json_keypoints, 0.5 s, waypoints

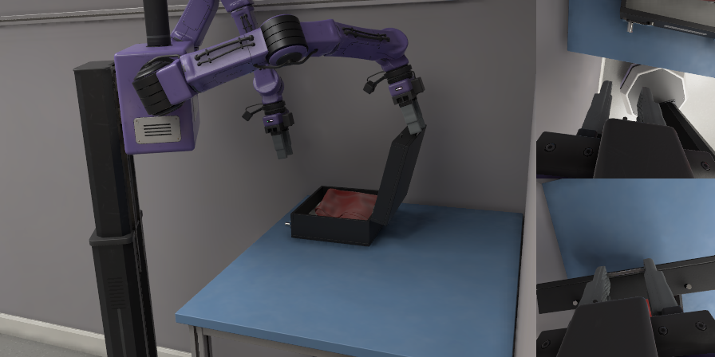R 685 -135 289, 30 -15 -94, -46 -89 0, 44. L 373 141 172, 18 -9 -98, -46 -89 0, 33. Base. Camera 226 -1591 608, 5 96 -28, 100 -7 -5
{"right": {"points": [648.6, -116.4, 401.4, 699.5, -106.4, 288.6, 670.4, -163.2, 288.5]}, "left": {"points": [351.9, 151.5, 289.7, 360.9, 117.1, 172.0, 385.4, 164.6, 172.1]}, "base": [0.0, 0.0, 0.000]}

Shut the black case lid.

{"right": {"points": [606.2, -93.0, 409.8, 661.4, -87.8, 299.3, 634.4, -140.3, 299.2]}, "left": {"points": [352.0, 151.7, 289.6, 361.0, 117.4, 171.9, 385.5, 164.9, 172.0]}}
